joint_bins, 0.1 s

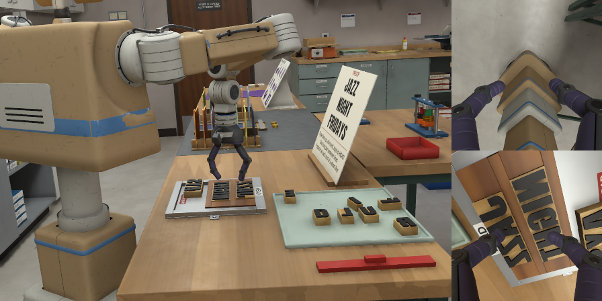R joints 99 34 -113 119 -71 -3 76, 329 -236 70, 0 0 -100, -13 99 0, 53, tips 0 -35 146, 0 34 146. L joints 116 46 -122 132 -69 3 -53, 299 299 118, 0 1 -100, 71 -70 0, 56, tips 0 37 146, 0 -36 147. Torso joints 505. Base. Camera -759 -905 467, 82 51 -25, 52 -86 -6

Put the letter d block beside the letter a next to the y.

131 147 124 126 128 129 129 108 128 128 128 128 128 128 128 128 128 128 128 128 128 113 128 128 128 128 128 128 128 128 128 128
